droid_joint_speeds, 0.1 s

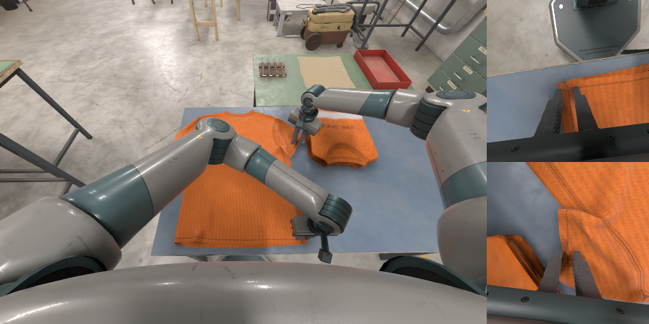R joints 76 34 -103 78 83 -67 89, 669 -252 815, 0 0 -100, 68 73 0, 21. L joints 65 -18 -111 103 64 -83 127, 254 -208 814, 0 0 -100, -1 100 0, 21. Torso joints 790. Base. Head 0 57. Camera 124 -2 1501, 54 0 -84, 0 -100 0

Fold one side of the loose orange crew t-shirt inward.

[0.00, -0.02, 0.00, -0.01, 0.00, -0.01, 0.01, 0.88, 0.00, 0.00, 0.00, 0.00, 0.00, 0.00, 0.00, 0.87, 0.000, 0.000, 0.000, 0.00, 0.00, 0.00]
